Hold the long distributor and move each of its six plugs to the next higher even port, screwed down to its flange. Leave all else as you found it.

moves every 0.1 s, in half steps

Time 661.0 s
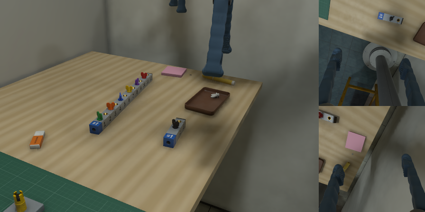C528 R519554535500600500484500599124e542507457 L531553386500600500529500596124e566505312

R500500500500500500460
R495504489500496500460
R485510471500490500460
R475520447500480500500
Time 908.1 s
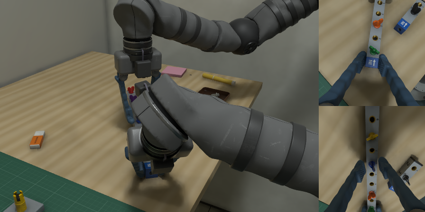C528 R491599413500600500593500537029e559558456 L500605373488581557598500520024e588563315

hold
hold
R500500500
hold
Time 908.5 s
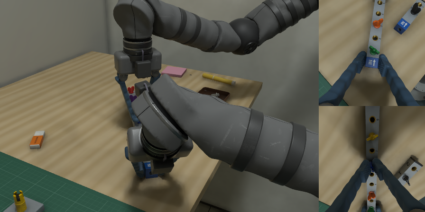C528 R491599413500600500593500537005e559558456 L500605373488581557598500520024e588563315

hold
hold
hold
R500498500500546500500
R500498500500594500500
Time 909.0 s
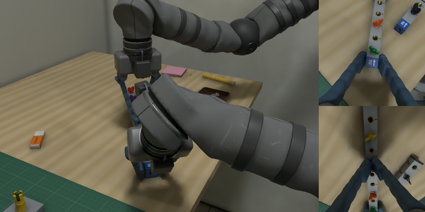C528 R491599413500600500596500527005e559558455 L500605373488581557598500520024e588563315

R500498500500632500500
R500500500500646500500
R500500500500648500500
R500498500500650500500
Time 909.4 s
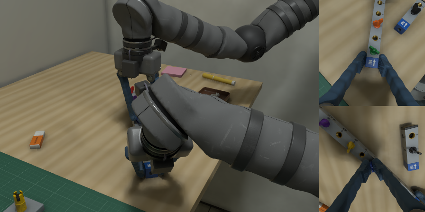C528 R491599413500600500586500450005e562561449 L500605373488581557598500520024e588563315

R500498500500650500500
R500500500500650500500
R500498500502650499500e517504449
R500498500502648499500e515500452
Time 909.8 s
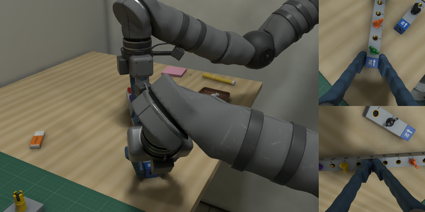C528 R491599413500600500520500402005e565562440 L500605373488581557598500520024e588563315

R500498500502648499500e515498452
R500500500500650500500e515496450
R500500500500650500500e515494452
R500500500500650500500e512492455
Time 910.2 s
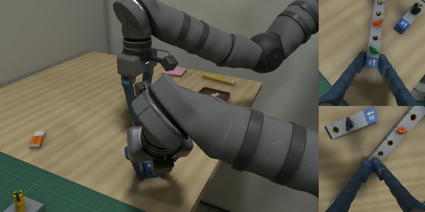C528 R491599413500600499441500419005e568562432 L500605373488581557598500520024e588563315

R500498500502650499500e511490459
R500498500502650499500e509490464
R500498500500650500500e507490467
R500498500500650500500e507490473
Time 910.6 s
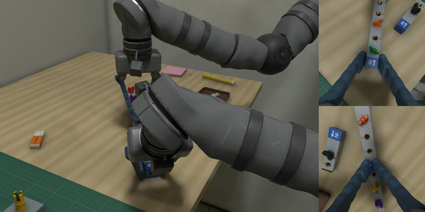C528 R492599413500600500401500490005e570561426 L500605373488581557598500520024e588563315

R500498500500650500500e502496491
R500498500500650500500e499498498
R500498500500650500500e499496496
R500500500500650500500e499500502
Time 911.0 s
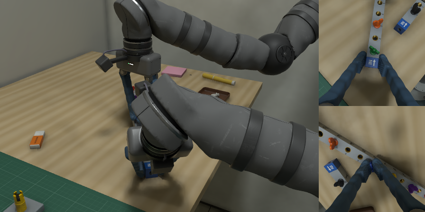C528 R492599413500600500426500567005e570560424 L500605373489581557598500520024e588563315

R499498498500650500500e498498501
R500498500500650500500e499496496
R500498500500650500500e499500502
R500498500500650500500e500498500
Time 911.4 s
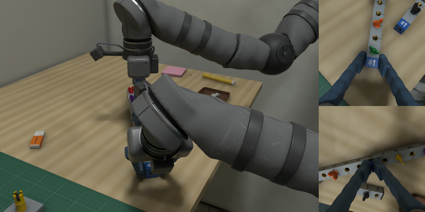C528 R492599413500600500500500600005e570560424 L500605373488581557598500520024e588563315

R500498500500650500500e498500501
R500500500500642500523e498502507
R500498500500604500500e498502507
Re498502507
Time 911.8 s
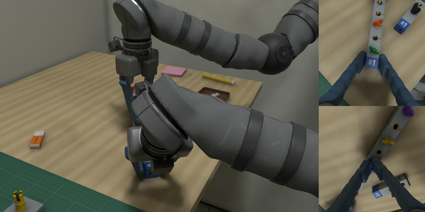C528 R492600413500600500566500575005e570560425 L500605373489581557598500520024e588563315

R500498500500522500500
hold
hold
R500502500500492500500
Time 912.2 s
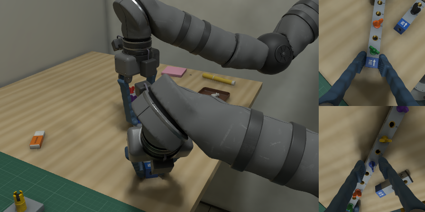C528 R491599413500600500570500572029e570560425 L500605373488581557598500520024e588563315

R500500500500454500500
R500500500500408500500e495506520
R500500500500372500500e492508531
R500502500500356500500e490510538
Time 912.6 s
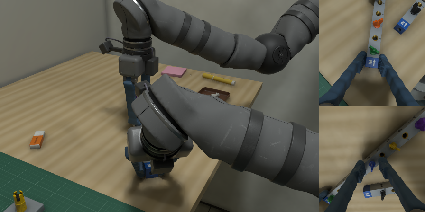C528 R491599413500600501528500596029e569561427 L500605373488581557598500520024e588563315

R500502500499352498500e489508541
R500500500499350498500e486506546
R500500500499350498500e485504548
R500500500498350499500e484504552
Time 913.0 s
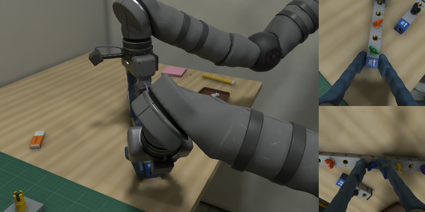C528 R491599413500600501448499585029e567562434 L500605373488581557598500520024e588563315

R500500500498350501500e484502552
R501500502498350501500e482498553
R500500500500350500500e482496553
R500500500500350500500e481492551
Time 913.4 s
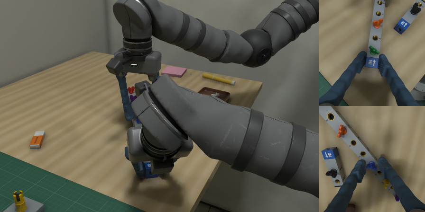C528 R491599413500600500402500518029e564562443 L500605373489581557598500520024e588563315

R500500500499350498500e481488549
R501500502499352498500e481486549
R501500502499352498500e480484547
R500500500498352499500e482484547
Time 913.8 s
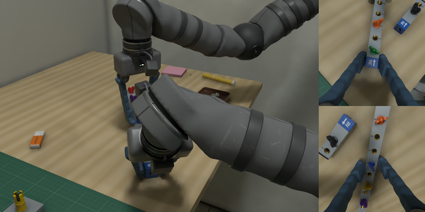C528 R491599413500600501421501439029e561560450 L500605373489581557598500520024e588563315

R500498500498350499500e486488533
R500500500498350499500e493494521
R502500499498350501500e498500509
R500500500498350501500e501500504
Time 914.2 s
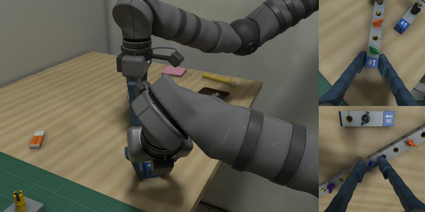C528 R491599413500600500492500400029e559558455 L500605373489581557598500520024e588563315

R500500500500350500500e500502500
R500500500500350500500e500500500
R500500500500350500500e500500500
R500500500500350500500e500500500
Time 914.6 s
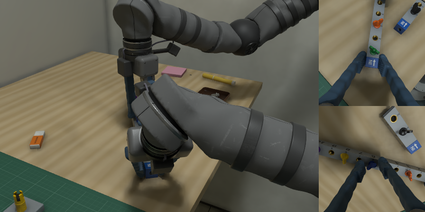C528 R491599413500600500569500427029e560558455 L500605373488581557598500520024e588563315

R500500500500350500500e500500500
R500500500500350500500e500500500
R500500500500350500500e500500500
R500500500500358500500e501502498
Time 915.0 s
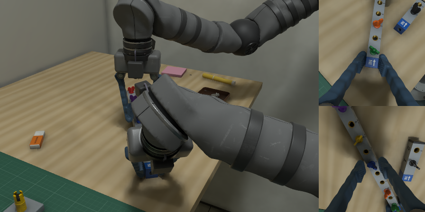C528 R491599413500600500600500503029e560558455 L500605373489581557598500520024e588563315

R500500500500398500500e501502496
R500500500500442500500
hold
R500500500499494498471
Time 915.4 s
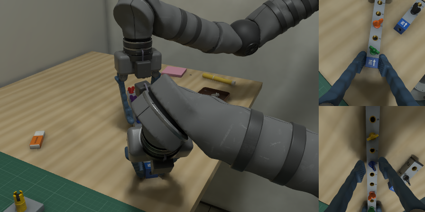C528 R491599413500600500593500537029e560558455 L500605373489581557598500520024e588563315

hold
hold
hold
hold
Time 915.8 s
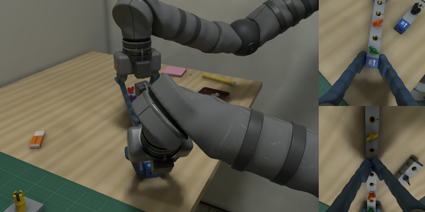C528 R491599413500600500593500537005e560558454 L500605373488581557598500520024e588563315

hold
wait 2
R500498500501546502500
R500498500501594502500
R500498500500632500500
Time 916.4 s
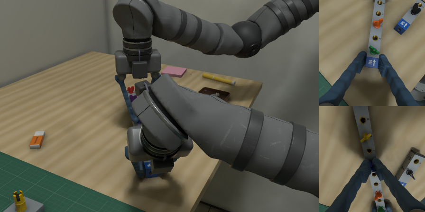C528 R491599413500600500600500509005e560559453 L500605373488581557598500520024e588563315

R500498500500646500500
R500498500500648500500
R500498500502650499500
R500500500502650499500
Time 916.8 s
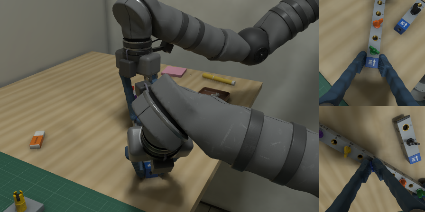C528 R491599413500600500574500433005e564561445 L500605373488581557598500520024e588563315

R500500500502650499500
R500498500500648500500e517504449
R500498500500648500500e515500452
R500498500502648499500e515496452
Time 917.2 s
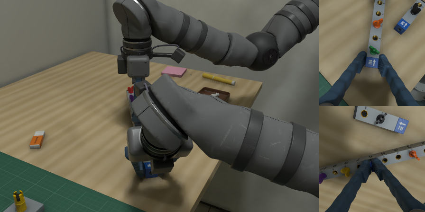C528 R491599413500600499500499400005e567562437 L500605373488581557598500520024e588563315

R500498500502650499500e514494452
R500498500502650499500e514492454
R500498500500650500500e511492459
R499500498500650500500e510490462
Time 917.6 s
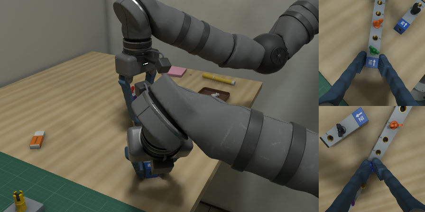C528 R491600413500600500426500433005e569561429 L500605373488581557598500520024e588563315

R499498498500650500500e509490466
R499498498502650499500e506488469
R500498500500650500500e502494487
R500498500500650500500e499498496
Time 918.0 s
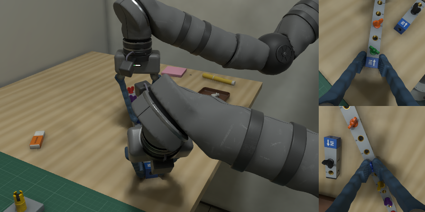C528 R491600413500600500401500510005e570560424 L500605373488581557598500520024e588563315

R500498500500650500500e501498496
R500498500500650500500e498498501
R499498498500650500500e498498501
R500498500500650500500e499498498
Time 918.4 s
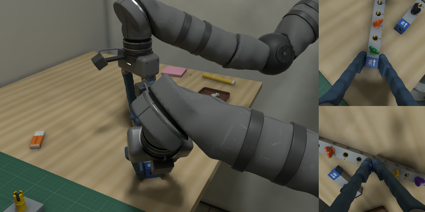C528 R491600413500600500441499581005e570560424 L500605373488581557598500520024e588563315

R500500500498650501500e497500505
R500498500498650501500e498500501
R500498500500650500500e501498496
R500498500500650500500e499500502
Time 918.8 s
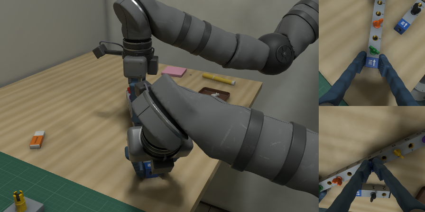C528 R491600413500600500521500598005e570560424 L500605373488581557598500520024e588563315

R499498498500642500523e498500501
R500498500500604500500
hold
R500498500500522500500
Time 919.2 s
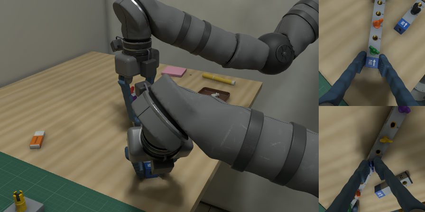C528 R491599413500600500569500573022e570560424 L500605373488581557598500520024e588563315

hold
hold
R500500500500492500500
R500500500500454500500
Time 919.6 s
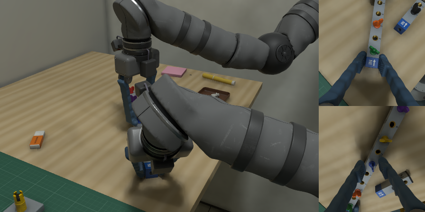C528 R491599413500600500568500573029e570560424 L500605373488581557598500520024e588563315

R500500500500408500500e497506518
R500500500500372500500e494510529
R500502500500356500500e491510536
R500502500500352500500e490510538
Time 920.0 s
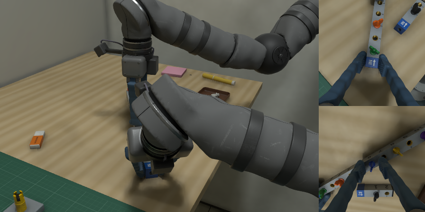C528 R491599413500600501508500600029e569561428 L500605373488581557598500520024e588563315

R500502500499350498500e487508541
R500500500499350498500e486506546
R500500500499350498500e485504548
R500500500498350499500e484502552
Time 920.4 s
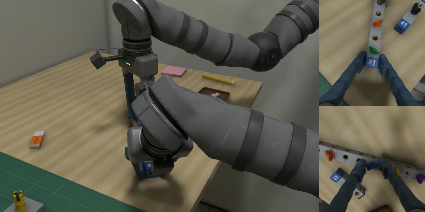C528 R491599413500600501431499573029e567562434 L500605373488581557598500520024e588563315

R500500500498350499500e484500552
R501500502498350501500e482498555
R501500502500350500500e482496553
R501500502500352500500e482492553
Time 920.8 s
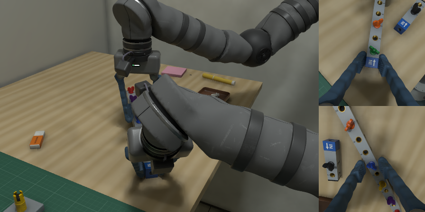C528 R491600413500600500400500497029e564562443 L500605373488581557598500520024e588563315

R500500500500352500500e481488549
R500500500499352498500
R502500499498350499500
R500500500498350499500
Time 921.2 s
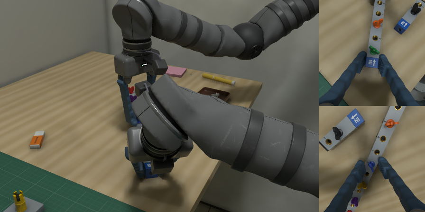C528 R491600413500600501435501424029e561560451 L500605373488581557598500520024e588563315

R500498500498350499500e488490530
R500500500498350501500e492494517
R500500500500350500500e498498507
R500500500500350500500e501500502
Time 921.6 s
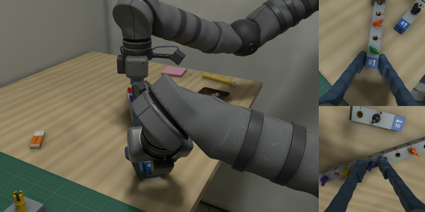C528 R491600413500600500513500401029e560558454 L500605373488581557598500520024e588563315

R500500500500350500500e500500500
R500500500500350500500e500500500
R500500500500350500500e500500500
R500500500500350500500e500500500
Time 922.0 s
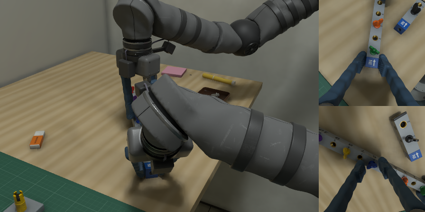C528 R491599413500600500582500443029e560558454 L500605373488581557598500520024e588563315

R500500500499350498500e500500500
R500500500499350498500e500500500
R500500500499358498500e500500500
R500500500500398500500
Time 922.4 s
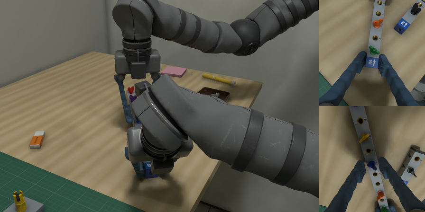C528 R491600413500600500598500521029e560558454 L500605373488581557598500520024e588563315

R500500500500442500500
hold
R500498500500494500471
hold
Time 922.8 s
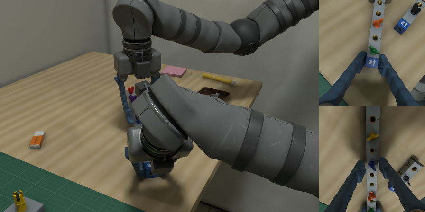C528 R491600413500600500593500537029e559558455 L500605373488581557598500520024e588563315

hold
R500500500
hold
hold
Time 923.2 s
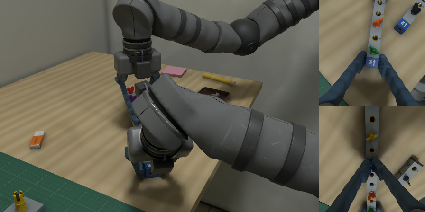C528 R491600413500600500593500537005e559558455 L500605373488581557598500520024e588563315

hold
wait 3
R500500500500546500500
R500500500500594500500
R500500500500632500500
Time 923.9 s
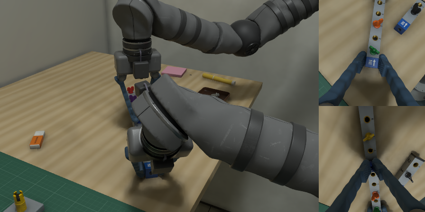C528 R491600413500600500598500519004e560559453 L500605373488581557598500520024e588563315

R500500500500646500500
R500500500500648500500
R500500500500650500500
R500500500500650500500
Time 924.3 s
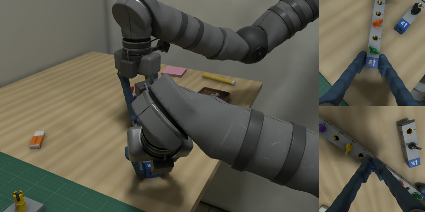C528 R491600413500600500581499441004e563561446 L500605373488581557598500520024e588563315

R500500500502650499500
R500500500502650499500e517504449
R500500500502648499500e517500451
R500500500502648501500e517500451
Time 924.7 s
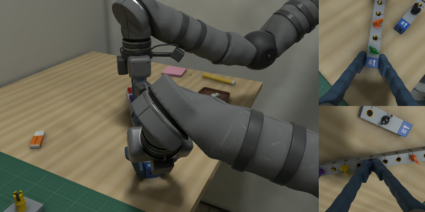C528 R491600413500600500510500401004e566562437 L500605373488581557598500520024e588563315

R500500500500650500500e517496451
R500500500500650500500e515494452
R500500500500650500500e513492457
R500500500502650499500e512490461
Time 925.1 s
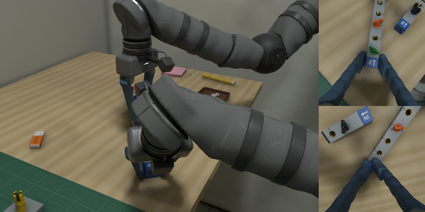C528 R491600413500600499433499426004e569561429 L500605373488581557598500520024e588563315

R499500498502650499500e509490466
R499500498500650500500e508490469
R499500498500650500500e504494484
R500500500500650500500e501498496
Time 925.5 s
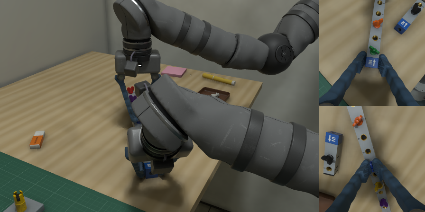C528 R491600413500600500400500500004e570560424 L500605373488581557598500520024e588563315

R500500500500650500500e501498496
R500500500500650500500e500500500
R500500500500650500500e500500500
R500500500500650500500e499498496
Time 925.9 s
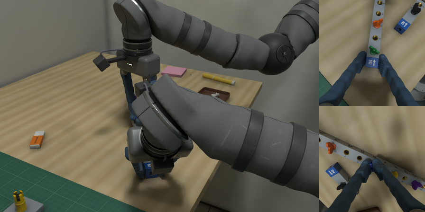C528 R491600413500600500433500574004e570560424 L500605373488581557598500520024e588563315

R500500500500650500500e497500505
R500500500500650500500e498500501
R500500500500650500500e501498496
R500500500500650500500e499500502
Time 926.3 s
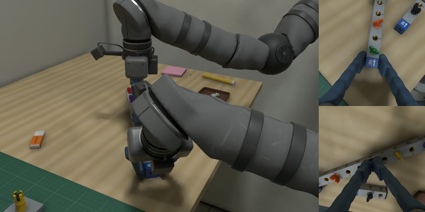C528 R491600413500600500510500599004e570560424 L500605373488581557598500520024e588563315

R500500500500642500523
R500500500500604500500e499500502
hold
R500500500500522500500
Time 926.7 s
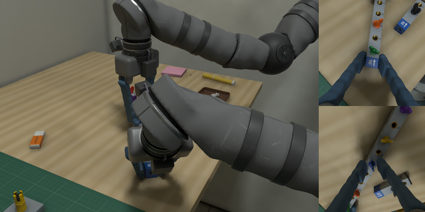C528 R491600413500600500568500573029e570560424 L500605373488581557598500520024e588563315

R500500500
hold
R500500500500492500500
R500500500500454500500
